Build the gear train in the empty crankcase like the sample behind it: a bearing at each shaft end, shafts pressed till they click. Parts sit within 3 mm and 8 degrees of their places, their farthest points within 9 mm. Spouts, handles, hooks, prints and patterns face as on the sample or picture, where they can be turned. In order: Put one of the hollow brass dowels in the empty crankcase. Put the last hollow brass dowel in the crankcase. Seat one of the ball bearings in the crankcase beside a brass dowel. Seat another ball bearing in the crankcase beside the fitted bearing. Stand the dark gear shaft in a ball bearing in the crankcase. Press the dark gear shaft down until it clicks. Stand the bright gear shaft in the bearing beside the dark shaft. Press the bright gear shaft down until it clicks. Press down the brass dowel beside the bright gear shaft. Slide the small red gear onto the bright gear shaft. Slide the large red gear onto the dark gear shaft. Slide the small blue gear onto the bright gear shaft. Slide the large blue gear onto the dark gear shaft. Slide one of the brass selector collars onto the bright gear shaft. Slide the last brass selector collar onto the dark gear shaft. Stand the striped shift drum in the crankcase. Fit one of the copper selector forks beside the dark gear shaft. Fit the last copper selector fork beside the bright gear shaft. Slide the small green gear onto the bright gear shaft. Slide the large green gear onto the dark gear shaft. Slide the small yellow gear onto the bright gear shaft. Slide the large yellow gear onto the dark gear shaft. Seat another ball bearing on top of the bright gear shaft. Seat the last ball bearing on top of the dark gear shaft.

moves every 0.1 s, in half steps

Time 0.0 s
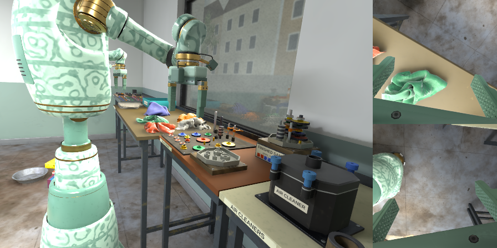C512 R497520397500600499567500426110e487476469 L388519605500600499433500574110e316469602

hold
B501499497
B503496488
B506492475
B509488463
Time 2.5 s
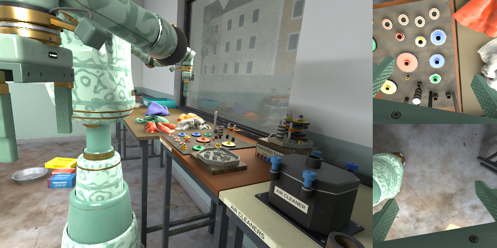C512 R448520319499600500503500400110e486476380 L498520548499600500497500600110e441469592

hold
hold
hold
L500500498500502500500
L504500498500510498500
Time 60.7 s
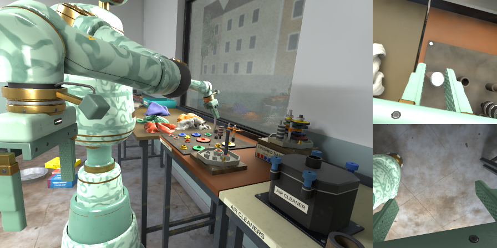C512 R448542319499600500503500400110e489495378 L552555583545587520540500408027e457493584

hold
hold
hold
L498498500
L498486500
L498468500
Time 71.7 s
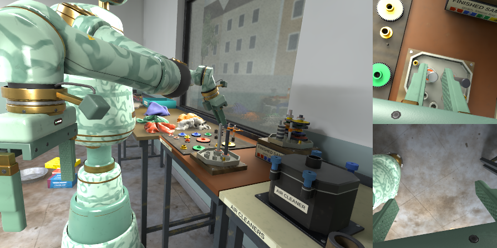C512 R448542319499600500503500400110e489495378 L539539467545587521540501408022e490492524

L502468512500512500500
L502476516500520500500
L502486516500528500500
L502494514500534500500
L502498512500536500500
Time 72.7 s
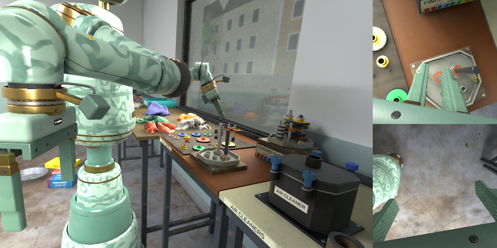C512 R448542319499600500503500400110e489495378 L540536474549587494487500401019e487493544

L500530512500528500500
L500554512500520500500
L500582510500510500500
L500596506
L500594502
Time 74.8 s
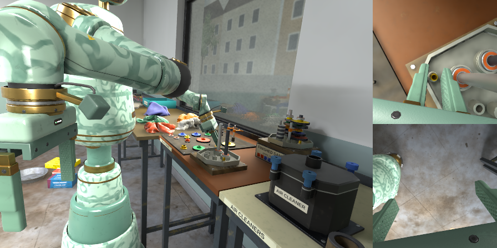C512 R448542319499600500503500400110e489495378 L540569476547587487472500404019e478508545

hold
hold
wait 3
L498510500500500502500
L498520500
L498530500502500504500
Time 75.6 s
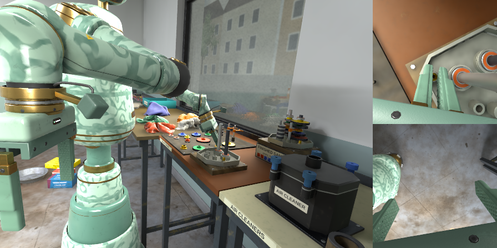C512 R447542319499600500503500400110e489495379 L540569476547587486472500404008e478508545

L498540500502500506500
hold
hold
hold
hold
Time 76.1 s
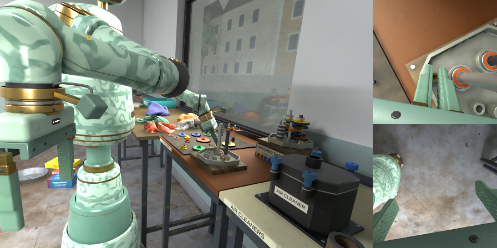C512 R447542319499600500503500400110e489496379 L540569476548587487473501404008e478508545

L498544500502500508500
L498544502
L496546502
hold
L496546502500500508500
hold
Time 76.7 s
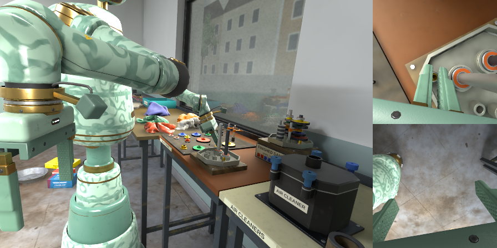C512 R447542319499600500503500400110e489495379 L540570476547587487472500404008e478508545

hold
L498524500500500504500
L498508500500500502510
L498502500500500500508
hold
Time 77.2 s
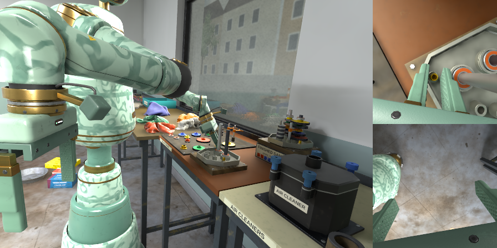C512 R448542319499600500503500400110e489495378 L541570476547587487472500404016e478509545

hold
L498496500
L500486500
L498472506
L482468524500492500500
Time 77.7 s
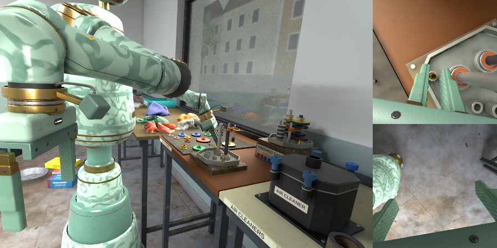C512 R448542319499600500503500400110e489495378 L540567477547587487473500404016e479507546

L466474544500484500500
L456486558500474500500
L450496568500466500500
L441502576500464500500
L437504582500462500519
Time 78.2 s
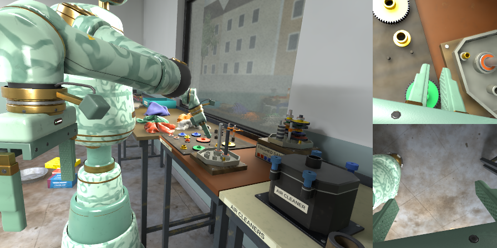C512 R448542319499600500503500400110e489495378 L528563492549587498497500400016e472508559

L435506584502462502500
L435504582502462502500
L439506578500462500500
L444508572500464500500
L450518564502470500500
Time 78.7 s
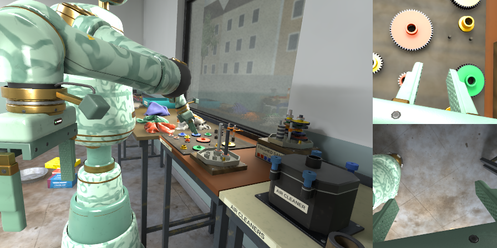C512 R448542319499600500503500400110e489495378 L512564513547587515531500405035e460509572

L458528552502478502500
L476534530500488502500
L490534512
L498522504
hold
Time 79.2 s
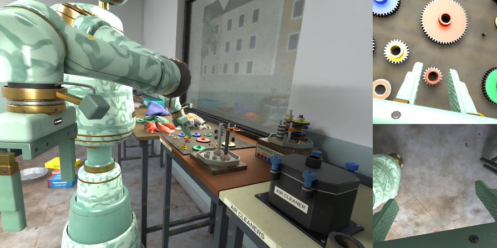C512 R448542319499600500503500400110e489495378 L506572521545587520540500408035e454510576

hold
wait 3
L500500498
hold
L498500498
hold
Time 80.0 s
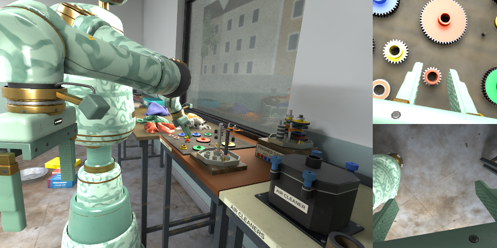C512 R448542319499600500503500400110e489495378 L506572520545587520540500408035e454511575

hold
L500504500
L500510502
L500516502
L500518500
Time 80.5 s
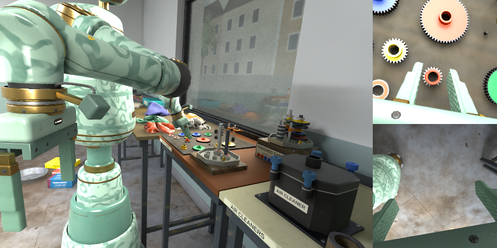C512 R448542319499600500503500400110e489495378 L506574520544587520540500408035e454511575

L500512500
L500506500
hold
hold
L500500500500500500465
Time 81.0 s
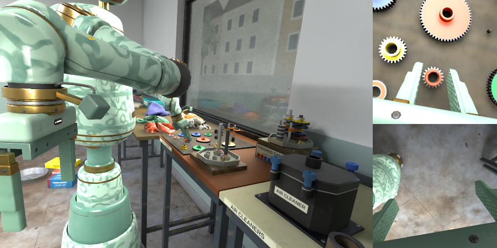C512 R448542319499600500503500400110e489495378 L506576520544587520540500408035e454512575

hold
hold
hold
L498496500
L498484500
L502470496
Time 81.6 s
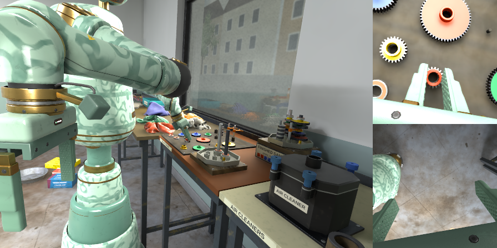C512 R448542319499600500503500400110e489495378 L506575520545587520540500408021e454511575

L514454478
L526442456
L536436438
L542438428
L545440426
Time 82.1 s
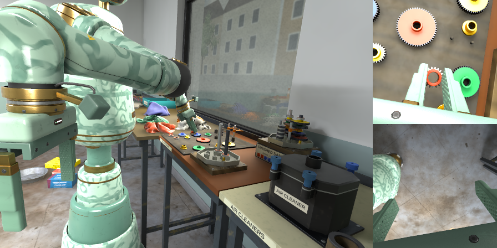C512 R448542319499600500503500400110e489495378 L513562510544587520540500408021e464511565

L547440426
L547440424
L545440424
L545438426
L545438426e545474420
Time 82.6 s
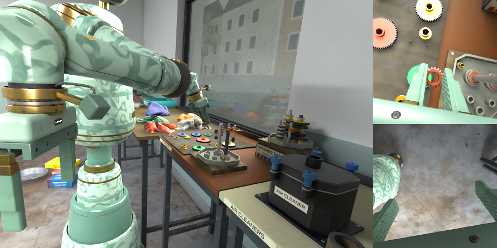C512 R448542319499600500503500400110e489495379 L526544488544587520540501409021e480506545

L547440424
L547444424
L542456428
L536474438
L522502462
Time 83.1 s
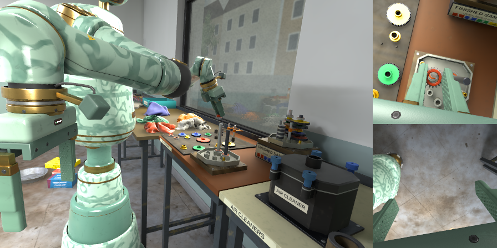C512 R448542319499600500503500400110e489495378 L538532468544588520540501409021e488498523

L508520488
L502518500
L500508504
hold
L498500500
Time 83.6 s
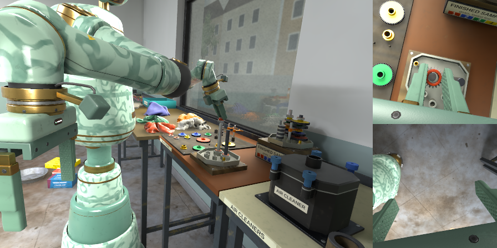C512 R448542319499600500503500400110e489495378 L539535467545587520540500408021e487499522

hold
L498502502
L498506502
L500510500
L500512500
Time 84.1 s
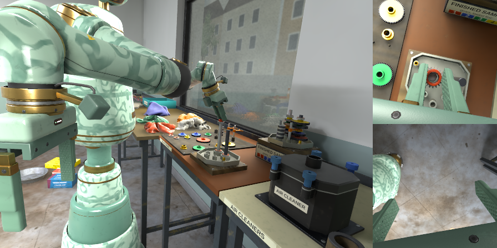C512 R448542319499600500503500400110e489495378 L539536467544587520540501408021e487500522

L498518500
L498524500
L500530500
L498534500
L498540500
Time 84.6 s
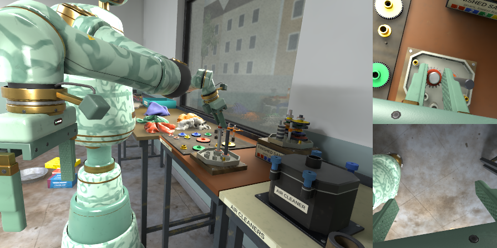C512 R448542319499600500503500400110e489495378 L539544467545587520540501408021e486502522

L498546500
L498548500
L498548500
L498548500
L498548500
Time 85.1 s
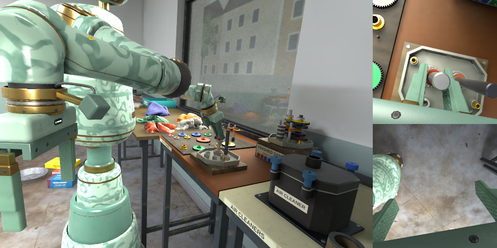C512 R448542319499600500503500400110e489495378 L539558467545587520540501408021e483507521

L498548500
L498546500
L498530500
L498514500
L498504500
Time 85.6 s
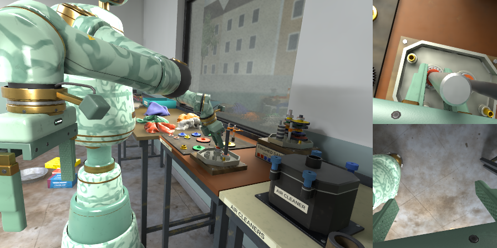C512 R448542319499600500503500400110e489495378 L539566467545587520540501408021e481510520

hold
hold
L498502500500500500510
L498502500500500500508
hold
hold
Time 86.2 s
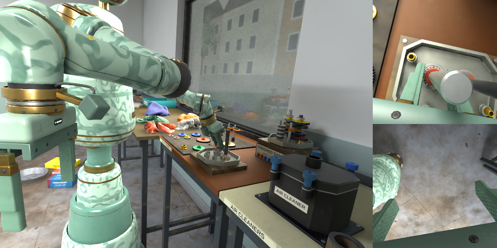C512 R448542319499600500503500400110e489495378 L539567467545587520540501408029e481510520

L500490500
L500478500
L500456502
L500430502
L500410500
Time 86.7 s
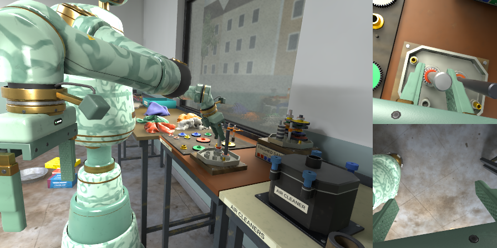C512 R448542319499600500503500400110e489495378 L539555467545587520540500408029e483508521

L498400500
L498396502
L498394504
L496414524
L490450558
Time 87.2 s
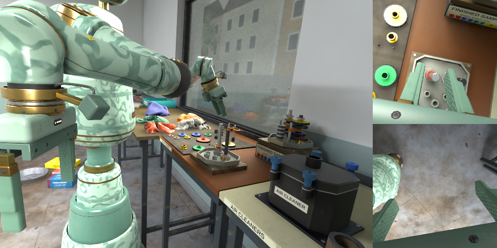C512 R448542319499600500503500400110e489495378 L538530470545587520540500408029e487499524

L487492584
L485532592
L483554590
L483558588
L485558586500498500506
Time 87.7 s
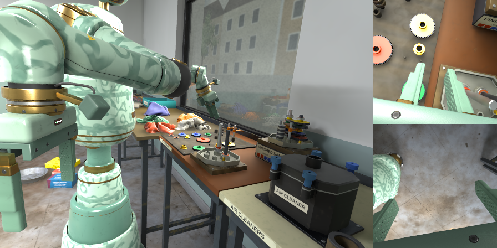C512 R448542319499600500503500400110e489495378 L535540494545587520540500408031e481505546

L485558588
L485558588
L483558588
L483558586502500500500
L485558586
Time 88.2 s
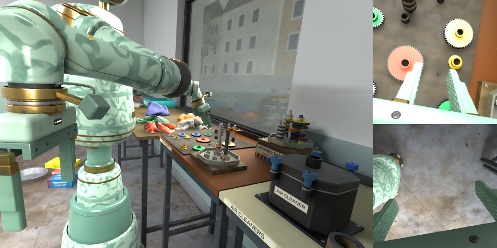C512 R448542319499600500503500400110e489495378 L531556518545587520541501409035e467509565

L487562578
L490566564
L492560544
L494544520
L498526504
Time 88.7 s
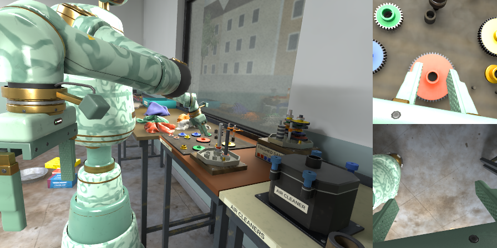C512 R448542319499600500503500400110e489495378 L529571530545587521541501409035e458510573

hold
hold
hold
L500504500
L500510498
L500516498
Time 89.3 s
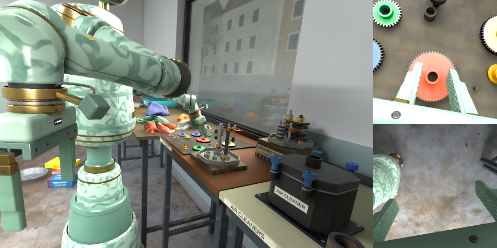C512 R448542319499600500503500400110e489495378 L529573530545587521541501409035e458511572

L500516500
L498512500
L498506500
hold
hold
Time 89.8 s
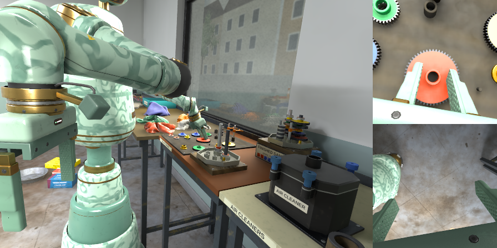C512 R448542319499600500503500400110e489495378 L529576530545587521541501409035e457512572

L500500500500500500465
hold
hold
hold
L498498500
L498484500
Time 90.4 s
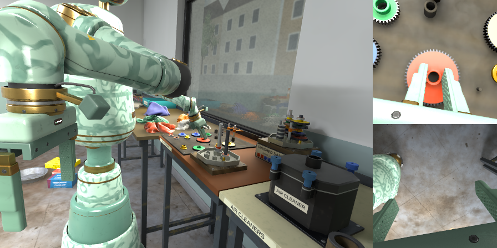C512 R448542319499600500503500400110e489495378 L528576530545587521541501409022e457512572

L500464500
L502434494
L502412486
L508404464
L512408440
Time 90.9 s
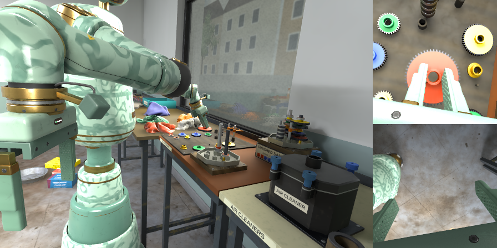C512 R448542319499600500503500400110e489495378 L529559526545587521541501409022e461508573

L519422420
L521436406
L521444400
L521446400
L521448400
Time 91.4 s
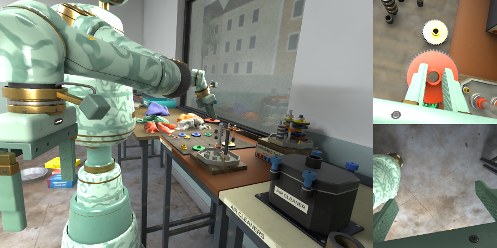C512 R448542319499600500503500400110e489495378 L535541499544587521541501409022e477505554

L519448400
L519446400
L519446402
L519448402
L521450402
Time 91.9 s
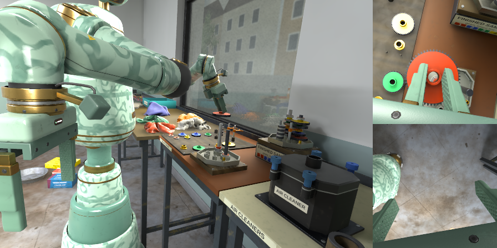C512 R448542319499600500503500400110e489495378 L541527472544587521541501409022e488497529

L521464400498502498500
L519488404
L512532432
L506566464
L502566488
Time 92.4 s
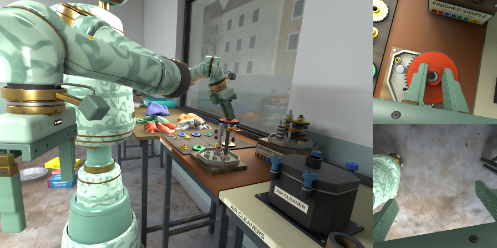C512 R448542319499600500503500400110e489495378 L545534454545587521540501409022e488493508

L500544500
L500522502
hold
hold
hold
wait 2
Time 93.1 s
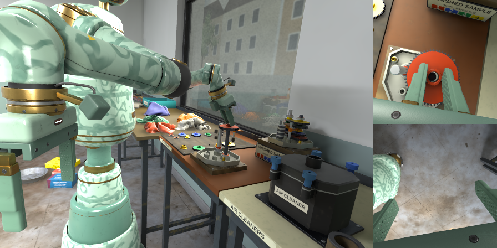C512 R448542319499600500503500400110e489495378 L545538454545587520540500408022e487496508

L496502500
L496506502
L496508502
L498510502
L498516500
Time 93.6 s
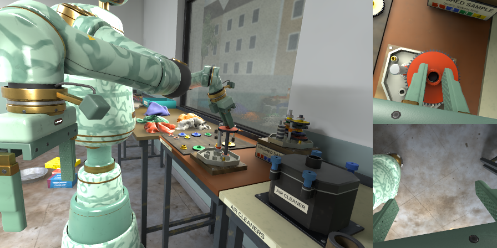C512 R448542319499600500503500400110e489495378 L545541454545587520540500408022e487497508

L498522500
L498526500
L498532500
L498542500
L498548500
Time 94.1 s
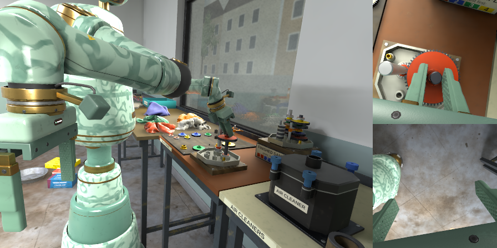C512 R448542319499600500503500400110e489495378 L545551454545587520540500408022e485500507

L498552500
L496552500
L498552500500500500500
L498550500
L498532500
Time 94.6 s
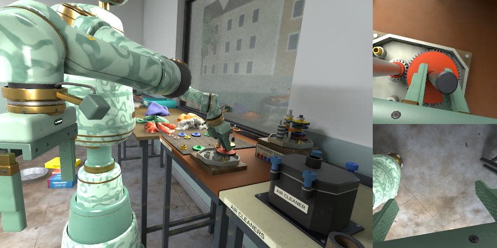C512 R448542319499600500503500400110e489495378 L545566454545587520540500408022e482504504

L496514500
hold
hold
L498504502500500502510
L498504502500500502508
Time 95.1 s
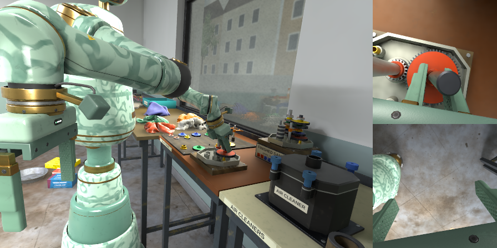C512 R448542319499600500503500400110e489495378 L544566454545587520540501408032e482505503

hold
hold
L498490500
L498476500
L500454500
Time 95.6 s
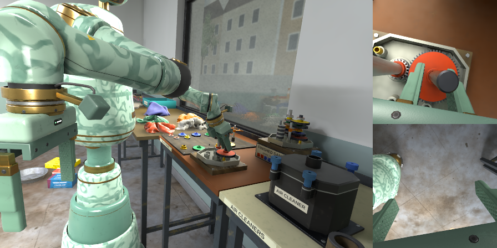C512 R448542319499600500503500400110e489495378 L544563454545587520540501408030e482504504

L500430500
L500408500
L498396502
L498392504
L496392508
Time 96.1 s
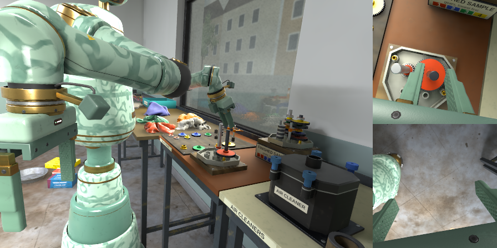C512 R448542319499600500503500400110e489495378 L544540455545587520540500408030e486498508

L486410528e516472530
L472444560
L461484584500498500500
L457518594
L455536594
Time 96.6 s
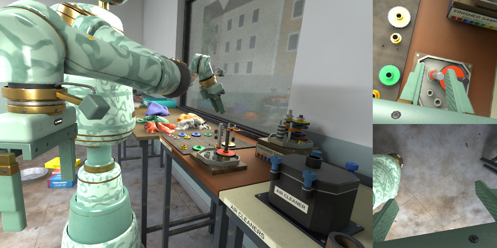C512 R448542319499600500503500400110e489495378 L537529471546587519540499408030e487499526

L453542594
L453542594
L455542594
L455544594e447528590
L455544594e441526588
